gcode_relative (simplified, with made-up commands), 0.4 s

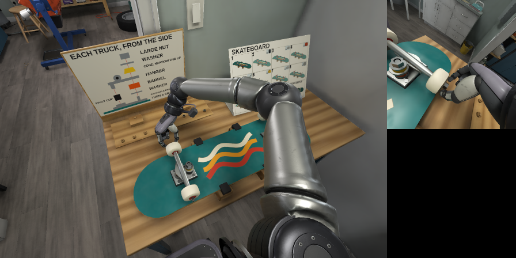R 469 -105 108, -35 -10 -93, 1 99 -11, 15, tips 12 20 104, 13 58 105, 5 36 60, -8 34 55. Base. Head -25 52. Camera 119 -34 637, 56 -26 -79, -42 -91 0

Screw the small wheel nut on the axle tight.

G91 G1 X1.0 Y-3.9 Z-0.2 A32.7 B-1.1 C-0.8 S14.5
